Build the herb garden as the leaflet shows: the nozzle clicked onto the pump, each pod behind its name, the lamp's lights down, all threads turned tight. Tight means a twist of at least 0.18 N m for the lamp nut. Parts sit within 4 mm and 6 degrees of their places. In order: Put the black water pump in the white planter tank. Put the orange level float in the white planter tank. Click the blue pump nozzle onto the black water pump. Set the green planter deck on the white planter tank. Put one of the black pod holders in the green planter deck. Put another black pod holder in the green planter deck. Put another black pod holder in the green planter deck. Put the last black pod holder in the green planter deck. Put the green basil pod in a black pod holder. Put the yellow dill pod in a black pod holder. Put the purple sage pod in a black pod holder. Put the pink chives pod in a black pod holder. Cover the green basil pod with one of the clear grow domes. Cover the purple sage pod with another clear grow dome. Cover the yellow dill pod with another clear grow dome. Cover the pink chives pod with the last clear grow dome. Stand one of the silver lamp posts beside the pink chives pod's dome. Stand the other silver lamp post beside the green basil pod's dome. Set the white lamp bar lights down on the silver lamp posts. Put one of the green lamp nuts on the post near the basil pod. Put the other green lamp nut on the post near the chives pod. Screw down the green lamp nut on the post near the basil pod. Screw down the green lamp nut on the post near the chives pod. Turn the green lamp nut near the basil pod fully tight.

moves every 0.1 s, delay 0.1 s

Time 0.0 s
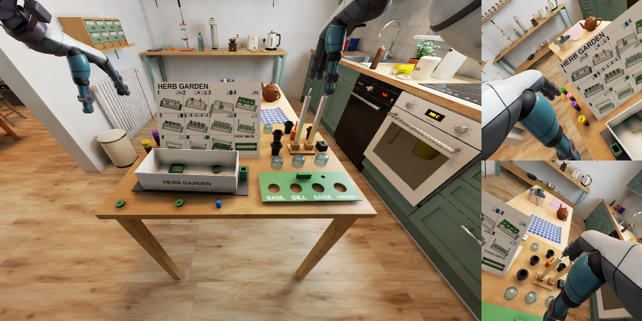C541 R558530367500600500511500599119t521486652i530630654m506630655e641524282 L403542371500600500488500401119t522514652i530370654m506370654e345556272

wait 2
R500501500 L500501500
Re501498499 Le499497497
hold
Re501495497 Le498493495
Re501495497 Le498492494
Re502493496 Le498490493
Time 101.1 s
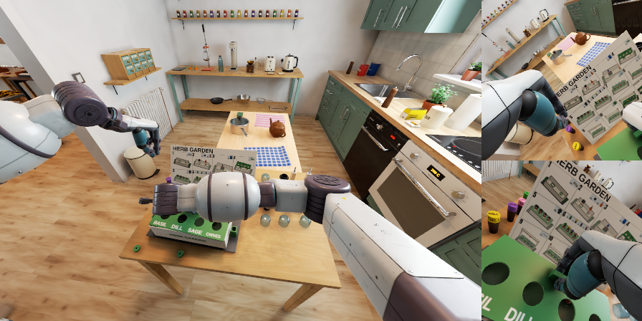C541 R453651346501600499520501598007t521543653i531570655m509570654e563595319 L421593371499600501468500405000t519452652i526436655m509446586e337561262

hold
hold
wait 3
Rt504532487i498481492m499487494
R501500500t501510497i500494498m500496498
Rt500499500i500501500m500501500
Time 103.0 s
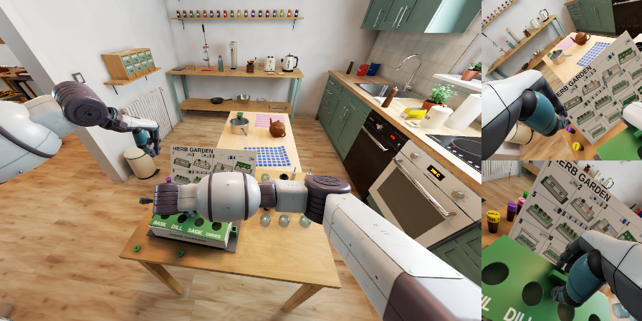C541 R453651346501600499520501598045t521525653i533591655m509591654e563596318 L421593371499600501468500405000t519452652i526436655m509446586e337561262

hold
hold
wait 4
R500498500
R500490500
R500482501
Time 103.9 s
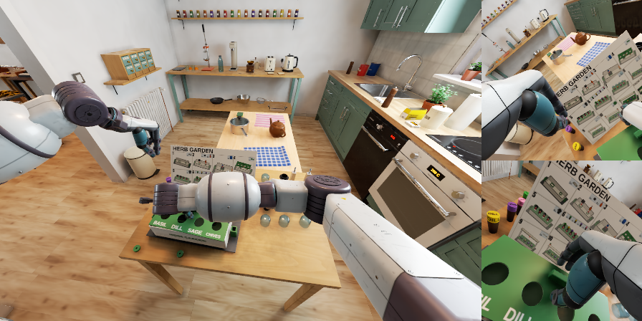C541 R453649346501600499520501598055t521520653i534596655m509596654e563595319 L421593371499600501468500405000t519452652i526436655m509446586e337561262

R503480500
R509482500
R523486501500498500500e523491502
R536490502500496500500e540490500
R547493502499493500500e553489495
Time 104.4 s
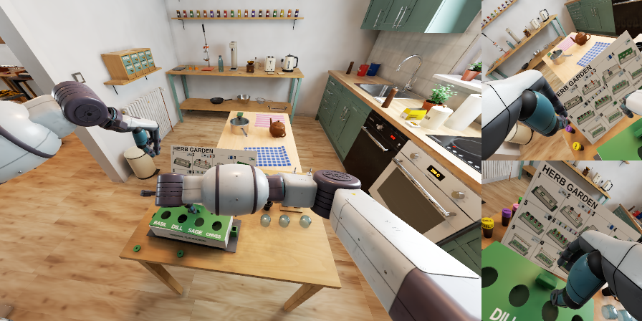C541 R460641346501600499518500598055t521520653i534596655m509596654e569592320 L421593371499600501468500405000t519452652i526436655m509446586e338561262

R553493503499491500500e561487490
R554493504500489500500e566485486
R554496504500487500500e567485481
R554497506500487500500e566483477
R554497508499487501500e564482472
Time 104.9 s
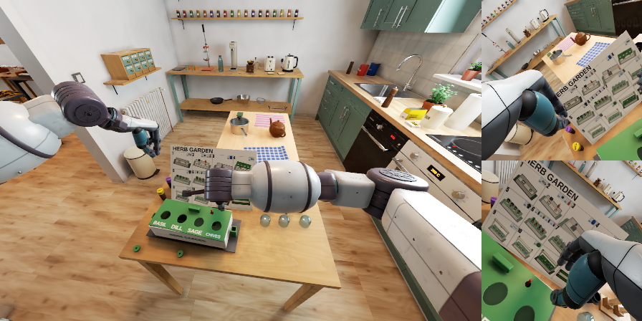C541 R490638348501600500496500600055t521520653i534596655m509596654e607583311 L421592371499600501468500405000t519452652i526436655m509446586e337561262

R554499509499487501500e561483468
R554500511500487501500e557482466
R553502513500488500500e552483465
R552505515499489500500e545485464
R550510518499490501500e539487466
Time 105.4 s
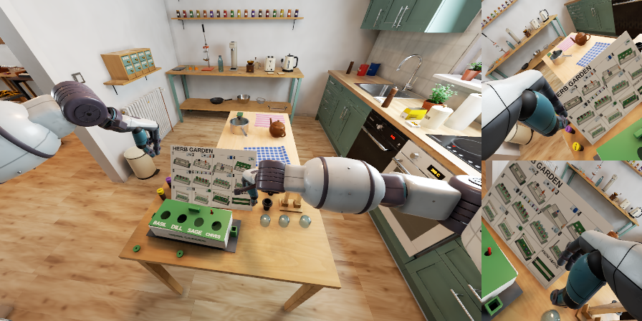C541 R516638354501600500475500597055t521520653i534596655m509596654e631575297 L421592371499600501468500405000t519452652i526436655m509446586e337561262

R546515520500492501500e530491471
R537524520
R526527518500499500500
R513528510
R503522503
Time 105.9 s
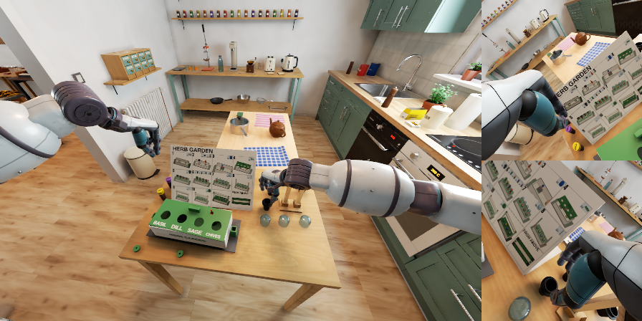C541 R535650363500600499466501594055t521520653i534596655m509596654e645574283 L420592371499600501468500405000t519452652i526436655m509446586e337561262

R499512500
hold
hold
hold
R500506500t500499500i500501499m500501500
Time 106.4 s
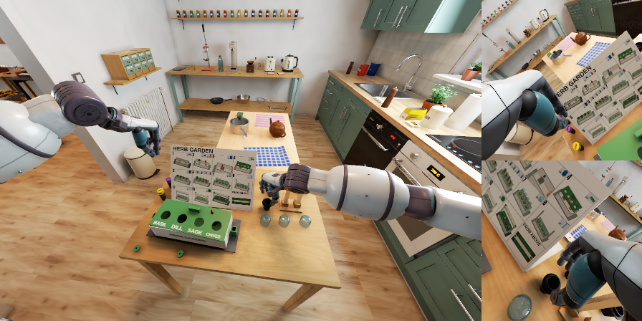C541 R535653363500600499466501594055t521520653i534596655m509596654e644576283 L421592371499600501468500405000t519452652i526436655m509446586e337561262

R500512501t500497500i500503499m500503500
R500516501e498505500
R500516500e498505500
R500515499e498506499
R500514499e499507499
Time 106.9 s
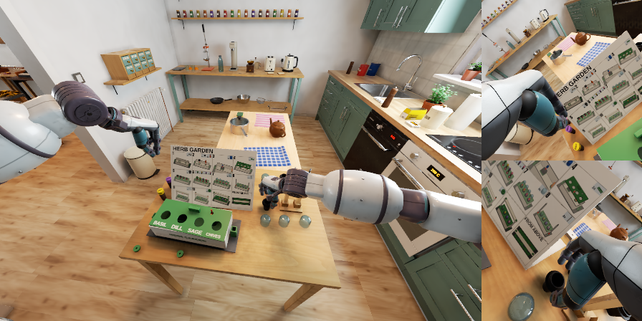C541 R535661363500600499466501594061t521518653i534599654m509599654e643579283 L421593371499600500468500405000t519452652i526436655m509446586e337561262

R500507501
hold
hold
hold
Rt500503500i500498500m500498500
Rt500506500i500495500m500495500
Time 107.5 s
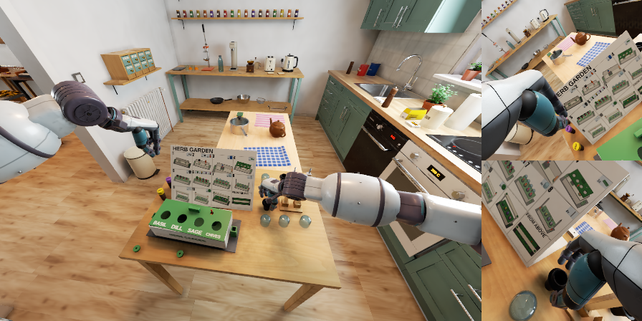C541 R535663363500600499466501594060t521518653i534599654m509598654e643580283 L421592371499600501468500405000t519452652i526436655m509446586e337561262

Rm500495500
Rt500504500i500496500m500495500
Rt500504500i500496500m500495500
Ri500496500m500495500
Rt500504500i500496500m500495500
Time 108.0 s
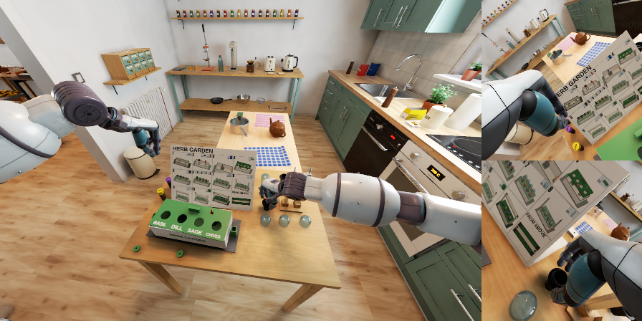C541 R535663363500600499466501594046t521525653i534592654m509590654e643580283 L421592371499600501468500405000t519452652i526436655m509446586e337561262

Rt500504500i500496500m500495500
Rt500504500i500496500m500495500
Rt500504500i500496500m500495500
Rt500505500i500496501m500501500
Rt500500499
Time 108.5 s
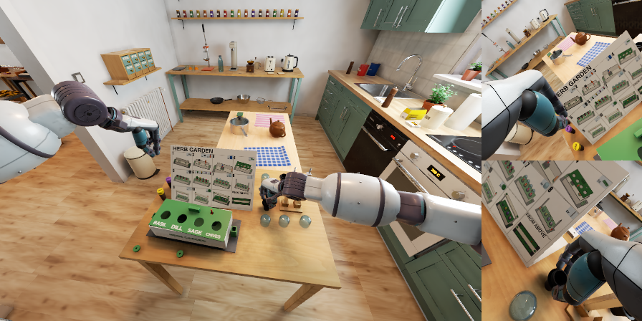C541 R535663363500600499466501594036t522529654i534586654m509585655e643580283 L421592371499600501468500405000t519452652i526436655m509446586e337561262

Ri500495500m500501499
Rt500499500i500493500
Ri500493499
Ri500493499
Rt500501500i499492499
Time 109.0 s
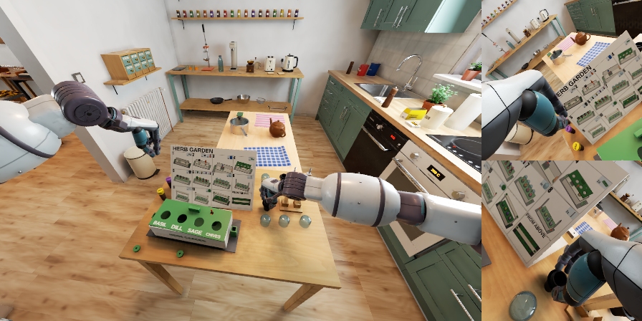C541 R535662363500600499466501594036t521527654i534580655m509586654e643580283 L421592371499600501468500405000t519452652i526436655m509446586e337561262

Rt501506499i499497499m500499500
Rt501511498i499496498m500497499
Rt502515497i499495498m500495499
R501499500i499493498
R501491500500499500500i498492498m500496499
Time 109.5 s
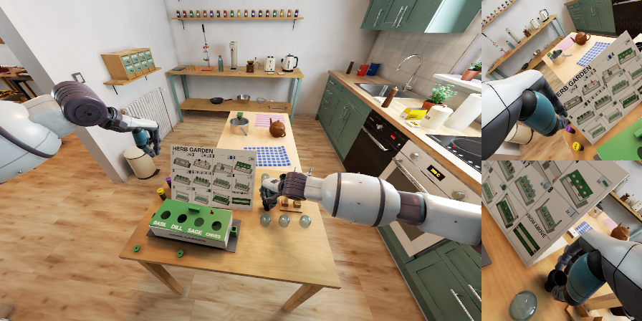C541 R535662363500600499466501594032t521529653i534580655m509584654e643580283 L421592371499600501468500405000t519452652i526436655m509446586e337561262

R499481500500498500500
R493468496500494500500
R485460490500490500500e503477505
R476459485500487500500e500476510
R468464481500484500500e495479513
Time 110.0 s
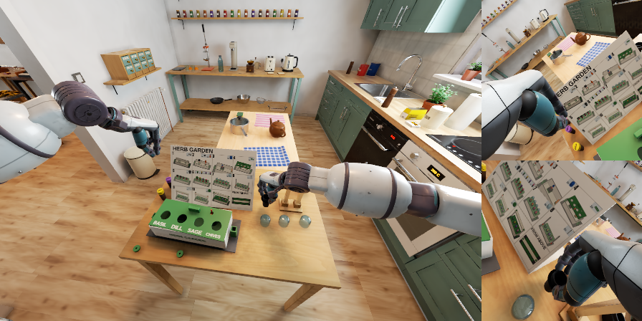C541 R530646360500600500454500589032t521529653i534580655m509584654e644571285 L420592371499600501468500405000t519452652i526436655m509446586e337561262

R462472479499482500500e491485516
R460473480500482500500e487485519
R458479479499482500500e484488521
R459483481499482501500e482490521
R458485482499482501500e479491523
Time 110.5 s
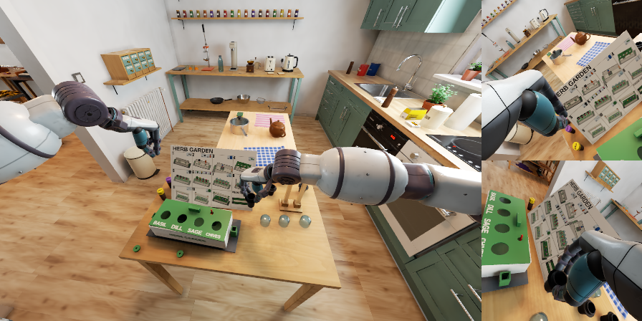C541 R511634350501600500430500571032t521529653i534580655m509584654e639565293 L421593371499600500468500405000t519452652i526436655m509446586e337561262

R457489482500482500500e476493524
R455491482500482500500e472494525
R454492483500482501500e469494525
R452497483499482501500
R450500484499482500500
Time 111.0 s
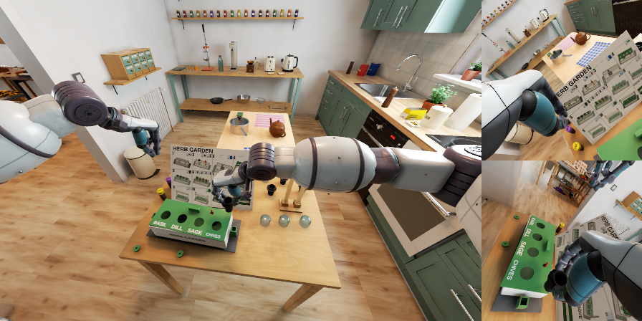C541 R487629340500600500410500544032t521530653i534580655m509584654e625561306 L421593371499600500468500405000t519452652i526436655m509446586e337561262

R449503485500483500500
R451507487500485501500e457504522
R458511489500489501500e463506517
R468512493500493501500
R483515496500496500500
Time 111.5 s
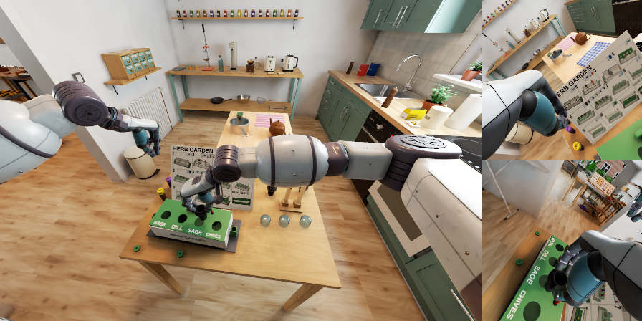C541 R463632333500600500402500519032t521530653i534580655m509584654e604562319 L421593371499600501468500405000t519452652i526436655m509446586e337561262

R494514499
R500509500
hold
hold
hold
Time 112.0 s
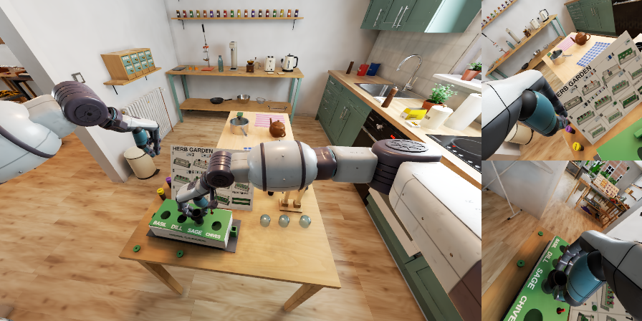C541 R460637333500600500401500516032t521530653i534580655m509584654e598566320 L421592371499600501468500405000t519452652i526436655m509446586e337561262

hold
hold
R500502500500500502500
R499505499500500503500
R499512499500500503500t502511498i499492498m500495498
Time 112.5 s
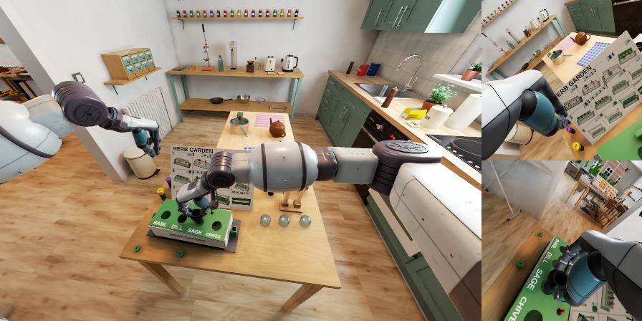C541 R460638333499600500401499517032t521530653i534580655m509584654e599567320 L421593371499600501468500405000t519452652i526436655m509446586e337561262

R500518499
R500522500
R500522500501500500500e498511498
R500521500e498509499
R500517500
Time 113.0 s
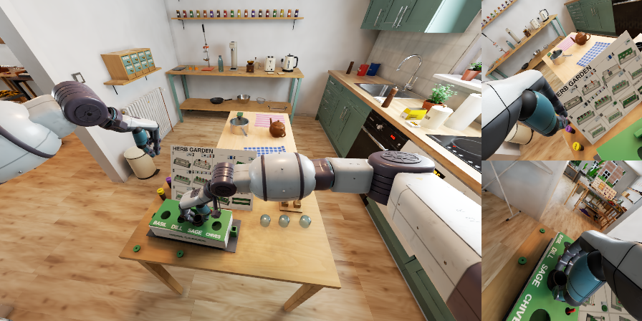C541 R459648332497600501401497517032t521529653i534580655m509584654e599574318 L421592371499600501468500405000t519452652i526436655m509446586e337561262

R500510500
R500503500
hold
hold
Rt501506499i499496499m500497499
Rt501500500i500500501m500499500
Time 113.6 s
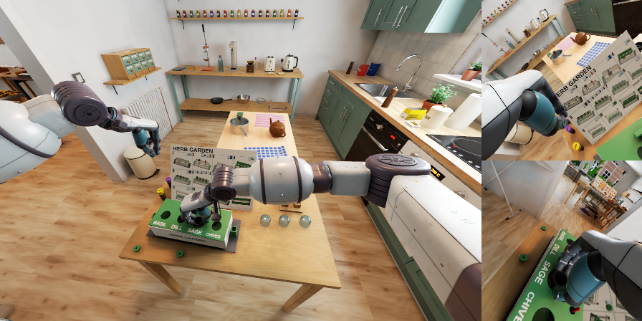C541 R459651332497600501401497516032t521529653i534580655m509584654e599575318 L421592371499600501468500405000t519452652i526436655m509446586e337561262

Rt500499500i500501500m500501500
Rm500501500
Rt500499500i500501499m500502500
Rt500498500m500502500
Rt500494500i500505500m500505500
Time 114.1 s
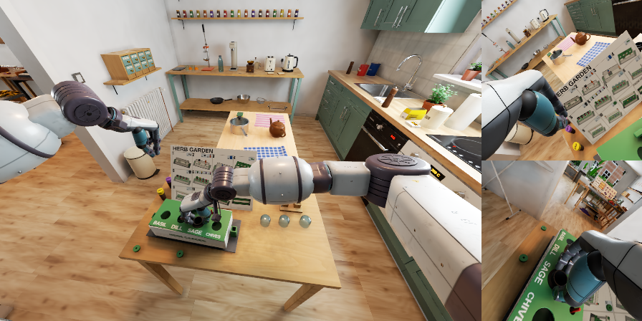C541 R459651332497600501401497516035t521529653i534582655m509586654e599575317 L421592371499600501468500405000t519452652i526436655m509446586e337561262

Rt501489500i499513499m500508500
Rt501486500i499514499m500508500
Rt501487500i500508500
hold
hold
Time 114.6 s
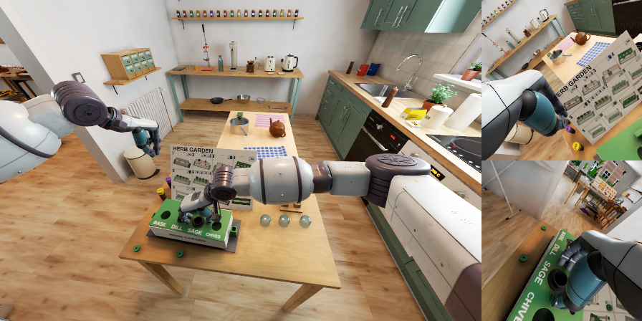C541 R459651332497600501401497516060t522515652i534596655m509596654e599576317 L421592371499600501468500405000t519452652i526436655m509446586e337561262

Rt500496501
hold
R501495500t500497501
R501486500t500498501
R502477501t500503500
R503475502t500506500
R511478507t500506499
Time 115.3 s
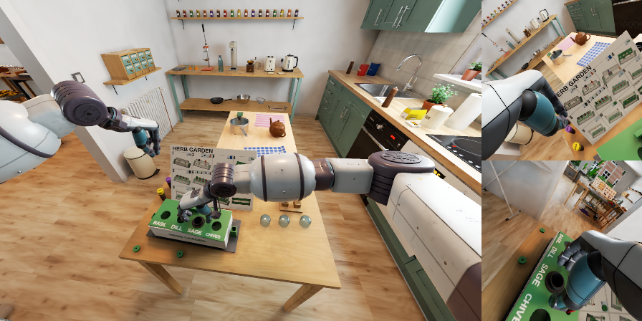C541 R460644332497600501401497517060t522515654i534596655m509596654e600571318 L421592371499600501468500405000t519452652i526436655m509446586e337561262

R523483514500498500500t500504500 Li500501499
R535486522499496500500e527480491
R542489526499495500500e529482489
R545491528500494500500e530487486
R546494528499493499500
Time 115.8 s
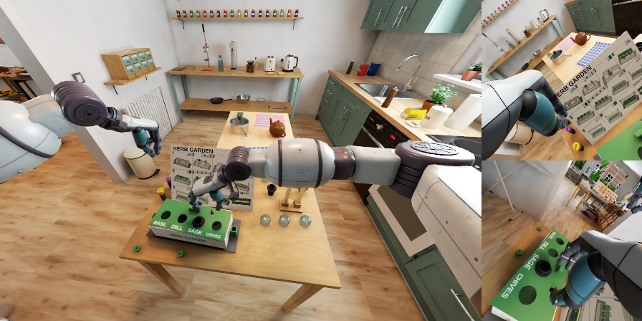C541 R473636341497600501401496512056t522520653i534596655m509596654e611564315 L421592371499600501468500405000t520451652i526435655m509446586e337561262

R546494528499493499500
R546496527499493499500
R547498527500493499500e520501487
R547497527500492499500e517500488
R547498527500492499500e513501489
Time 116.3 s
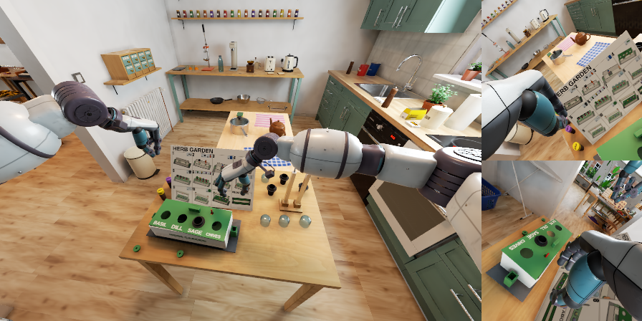C541 R500633357497600500400497497055t522520654i534596655m509596654e626563305 L421592371499600501468500405000t520451652i526435655m509446586e337561262

R547499527500492499500e511502491
R547501525500492499500e509502493
R548502524500492498500e507502494
R548500525500492498500e505500496
R548502524500492499500e503500498
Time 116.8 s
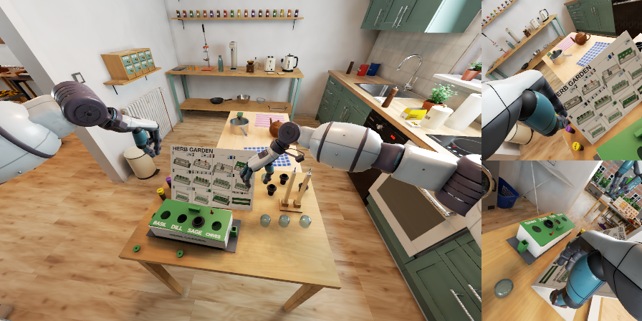C541 R523633369498600500401498484055t522520654i534596655m509596654e630565301 L421592371499600501468500405000t520451652i526435655m509446586e337561262

R548505523500493499500e502501499
R549503523500493498500e500499499
R549505522500494498500e499499501
R549508521500494498500e498500502
R550510519500495498500e498502501
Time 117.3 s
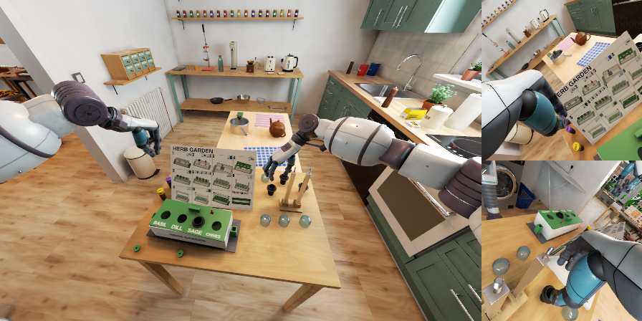C541 R552636383499600500405499470055t522520654i534596655m509596654e631565300 L420592371499600501468500405000t520451652i526435655m509446586e337561262

R550510518500497499500e498501500
R550514514e499502500
R549519510e500505499
R544523505e502508497
R535525500
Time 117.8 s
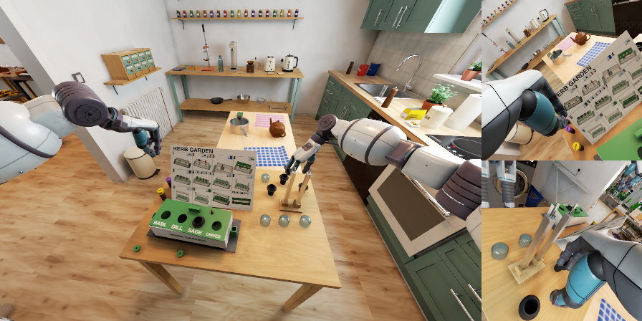C541 R576642390498600499406498466055t522520654i534596655m509596654e631567300 L421593371499600501468500405000t520451652i526435655m509446586e337561262

R522526497
R510522497
R502515499
hold
hold
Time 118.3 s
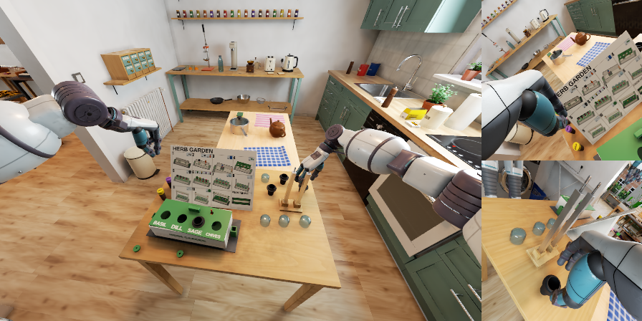C541 R587654389499600499406499466055t522520654i534596655m509596654e631572298 L421592371499600501468500405000t520451652i526435655m509446586e337561262

hold
hold
R500506500t500497500i500503500m500503500
R499512500
R499517500500500499500
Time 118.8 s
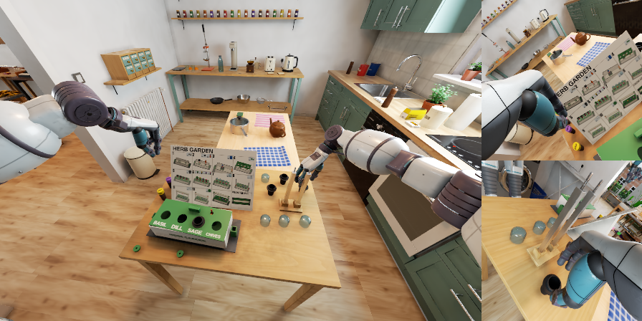C541 R587655389500600500406500466057t522519654i534597655m509596654e631573298 L421592371499600501468500405000t520451652i526435655m509446586e337561262

R500517501e495504503
R500515501
R500512500
R499507500
R500503500
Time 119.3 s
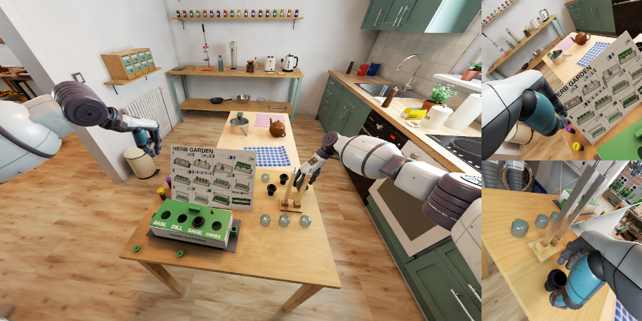C541 R587663389500600500406500466061t522517653i534599655m509599654e628576299 L421593371499600501468500405000t520451652i526435655m509446586e337561262

hold
hold
Rt500503500i500498500m500499500
Rt500506500i500495500m500495500
hold
Rt500505500i500495500m500495500
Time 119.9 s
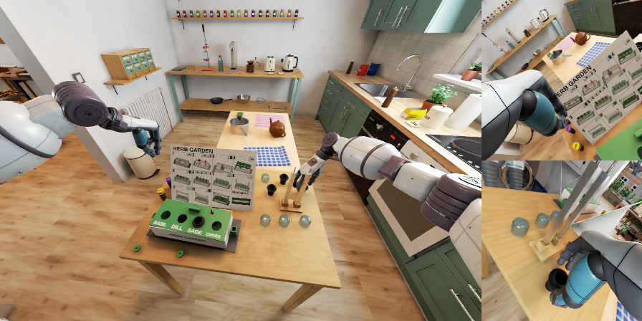C541 R587664389500600500406500466054t522521654i534596655m509595654e628576299 L421593371499600501468500405000t520451652i526435655m509446586e337561262

Rt500504500i500495500m500495500
Rt500504500i500495500m500496500
Rt500504500i500495500m500496500
Rt500504500i500495500m500496500
Rt499500500i500499500m500496500
